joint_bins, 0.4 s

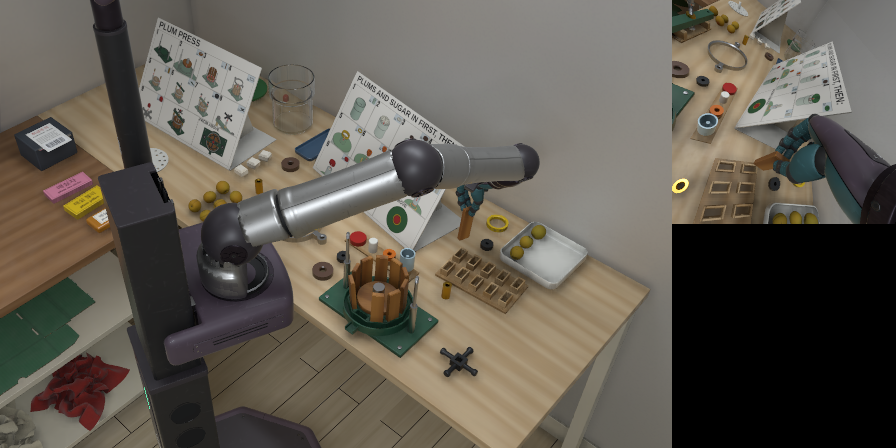R joints 18 69 36 55 4 66 -99, 656 84 175, 0 0 -100, -9 100 0, 7, tips 14 35 125, 21 57 125, 4 56 124, -10 40 66, -22 39 59. Torso joints 747. Base. Camera -216 -1004 1391, 32 66 -68, 90 -43 1

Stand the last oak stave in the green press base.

135 101 124 161 142 88 168 0 128 128 128 128 128 128 128 128 128 128 128 128 128 128 128 128 128 128 128
